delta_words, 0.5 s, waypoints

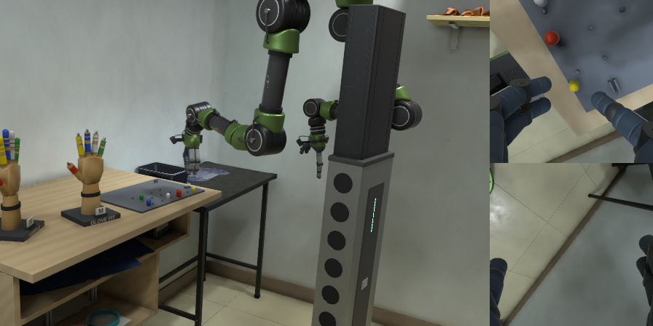R 299 419 1942, -4 87 49, -34 -48 81, 126, tips 0 -75 146, 12 74 147, -12 74 147. L -182 447 1815, -2 100 -2, -42 1 91, 39, tips 0 29 145, 12 -28 146, -12 -28 146. Base. Camera 552, 1 22 98, 100 -7 0

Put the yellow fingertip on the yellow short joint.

R right 0i500500500m500500500 L right 17 down 37 away 18 tipaway 1 cw 2 tipright 1 open 1t500500500i500500500m500500500 B501500500
